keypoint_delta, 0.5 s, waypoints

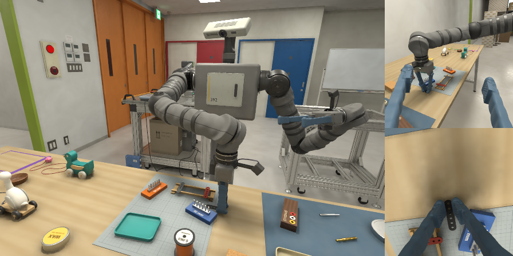R 102 419 519, 0 100 0, -27 0 -96, 12. L 365 182 690, -99 7 -15, -14 20 97, 124. Camera 430, 0 30 96, 100 -2 0

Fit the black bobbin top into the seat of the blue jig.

R495456497502500494498500504 L500500500
